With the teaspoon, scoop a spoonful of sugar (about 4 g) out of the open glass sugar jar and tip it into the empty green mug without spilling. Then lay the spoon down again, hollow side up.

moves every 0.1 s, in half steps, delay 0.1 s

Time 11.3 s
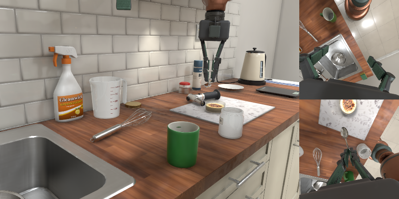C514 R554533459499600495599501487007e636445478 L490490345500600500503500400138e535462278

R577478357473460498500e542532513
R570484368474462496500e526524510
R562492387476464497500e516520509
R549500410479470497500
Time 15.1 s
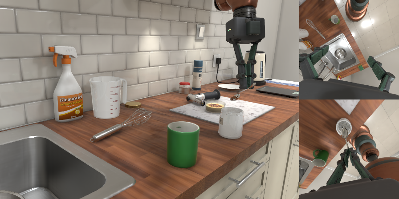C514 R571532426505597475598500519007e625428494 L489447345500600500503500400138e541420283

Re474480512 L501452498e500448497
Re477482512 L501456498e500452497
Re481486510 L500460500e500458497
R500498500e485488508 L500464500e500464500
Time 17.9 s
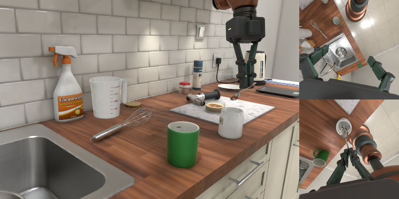C514 R571532426505597475598500519007e621429500 L490432345500600500503500400138e541404282

Re534580513
Re539596513
R500500500e540606509
Re536616502
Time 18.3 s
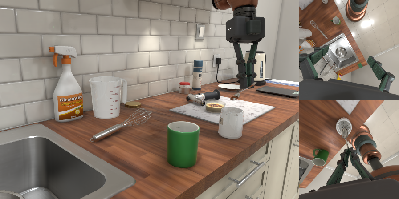C514 R571532426505597475598500520007e626440501 L490432345500600500503500400138e541404282

Re535622496
Re533628489
Re530630481
Re524624476
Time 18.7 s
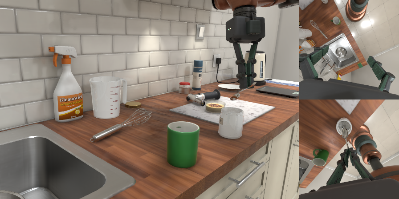C514 R571532426505597474598500520007e632459501 L490432345500600500503500400138e541404282

Re516624466
Re512602468
hold
hold
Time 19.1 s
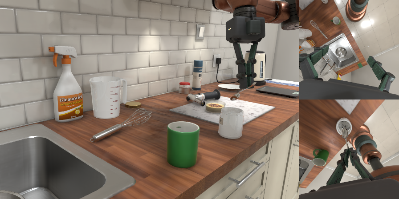C514 R571532426505597475598500520007e635479497 L490432345500600500503500400138e541404282

hold
hold
hold
R500502503493502499500
R498504506487506497500
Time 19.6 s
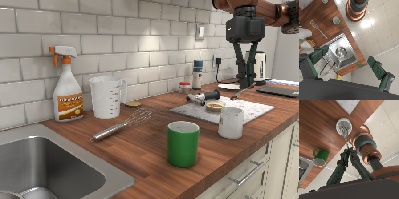C514 R571532426505597475598500520007e635482495 L490432345500600500503500400138e541404282

R495510512474510496500
R493516518463512494500
R490522523454512495500
R492528527450512493500
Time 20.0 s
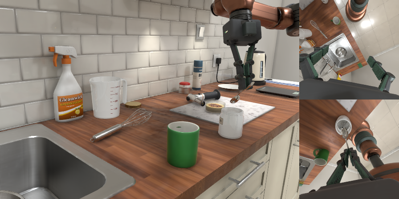C514 R570533428506593464599500516007e641485494 L490432345500600500503500400138e541404282

R493530529447508494500e549558463
R496530529447506494500e534560461
R496532529447502494500
R498534527447500494500
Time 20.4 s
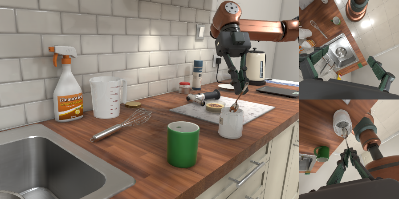C514 R569538432507578438599500511007e650493488 L490432345500600500503500400138e541404282

R497542524450500493500
R497550521456500493500
R498552514471500496500
R499548507
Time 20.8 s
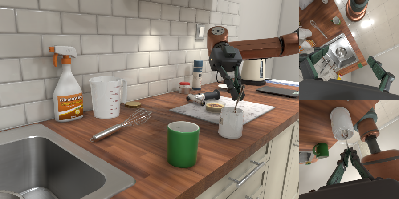C514 R569544437509557419599500511007e649502483 L490432345500600500503500400138e541404282

R500536503500500500500
R500526500507500501500
R500516500521500503500
R500512503534500506500
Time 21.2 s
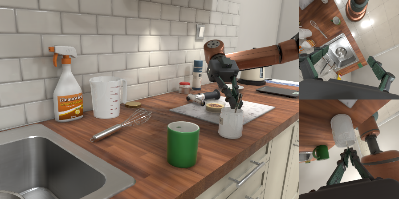C514 R568551438509553416599500511007e648505481 L490432345500600500503500400138e541404282

R500510506544500507500e517468520
R500508506546500505500
R500504503543500506500
R500500497543500506500
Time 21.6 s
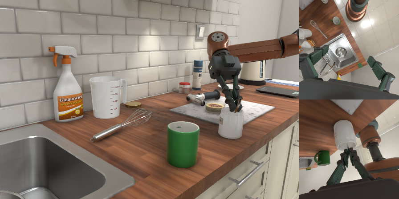C514 R568553438508569428599500511007e650501483 L490432345500600500503500400138e541404283

R503492476557500507500
R507482453574500509500e466450536
R510482437589500511500e424460535
R510488431594500513500e380502512
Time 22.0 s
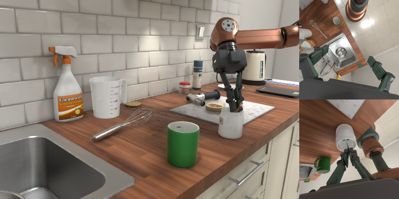C514 R569552436506588452599499512007e649494488 L490432345500600500503500400138e541404283

R507494437593500515500e338530491
R502498449586502514500e311542473
R499500462573502513500e312536460
R498502475557502510500e333520457
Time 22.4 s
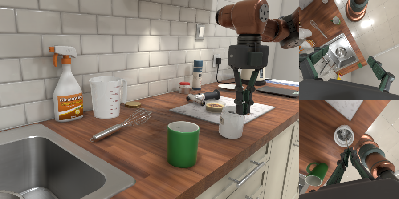C514 R571551425501600502599499512007e627496489 L490432345500600500503500400138e541404283

R499504480546500508500e340490464
R500506484540500506500e329456468
R502510489539500504500e313430462
R502514494537502503500e310418443
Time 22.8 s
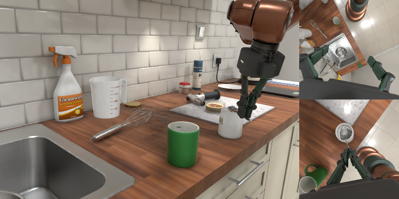C514 R570552421495595531599501512007e600496483 L490432345500600500503500400138e541404283

R502510501530502502500e352430448 L498500499
Re410454464
hold
hold
